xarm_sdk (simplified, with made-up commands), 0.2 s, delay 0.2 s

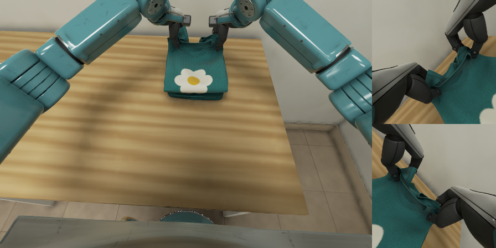R 677 -76 917, 5 7 -100, 98 18 6, 3, tips 15 37 124, 22 56 126, 2 55 125. L 679 57 919, 6 -7 -100, -98 19 -7, 2, tips 17 -41 123, 21 -58 126, 4 -58 125. Base. Camera 168 3 1267, 51 2 -86, 5 -100 0
right.set_servo_cartesian([677.2, -75.6, 917.1, 176.4, -3.5, 100.5])
right.set_gripper_position(27)
right.move_thumb(15.2, 37.5, 123.9)
right.move_index(21.5, 56.0, 125.8)
right.move_middle(1.9, 55.1, 125.3)
left.set_servo_cartesian([678.8, 56.6, 918.6, -175.9, -3.3, -101.3])
left.set_gripper_position(22)
left.move_thumb(16.9, -40.6, 122.8)
left.move_index(20.9, -58.0, 125.6)
left.move_middle(4.2, -58.1, 125.3)
base.move(0.0, 0.0, 0.0)

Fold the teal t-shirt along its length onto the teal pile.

right.set_servo_cartesian([684.4, -75.9, 902.6, 177.8, -3.7, 100.5])
right.set_gripper_position(3)
right.move_thumb(20.2, 75.7, 103.0)
right.move_index(18.7, 28.2, 110.9)
right.move_middle(4.7, 41.0, 117.7)
left.set_servo_cartesian([686.4, 57.7, 904.6, -177.0, -3.6, -101.2])
left.set_gripper_position(0)
left.move_thumb(20.3, -75.0, 103.5)
left.move_index(19.4, -30.5, 111.6)
left.move_middle(4.8, -44.0, 118.3)
base.move(-0.2, 0.0, 0.0)
